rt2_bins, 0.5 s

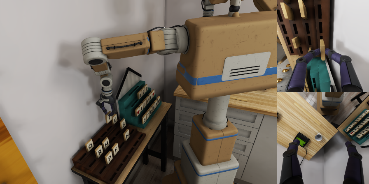R 397 -101 1304, 0 0 -100, 0 100 0, 126, tips 0 -74 146, 0 74 147. L 192 579 988, 8 11 -99, 61 78 14, 7, tips 0 12 146, 0 -12 146. Base. Camera -705 515 1646, 85 -12 -51, -18 -98 -6

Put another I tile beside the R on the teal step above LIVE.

0 128 128 128 128 128 128 0 128 128 128 128 128 128 152 83 150 128 128 128 255 128 128 128 128 128 128 128 128 128
